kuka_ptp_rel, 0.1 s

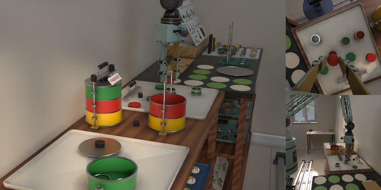R joints 1 47 119 0 14 29, 695 -17 96, 0 0 -100, 50 87 0, 52. Torso joints 222. Camera 265 1656 573, 30 -90 -31, -95 -32 2

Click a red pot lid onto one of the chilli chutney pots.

PTP_REL {A1 -0.09, A2 0.73, A3 0.51, A4 -0.08, A5 -1.24, A6 0.17}
GRIP(44.1)
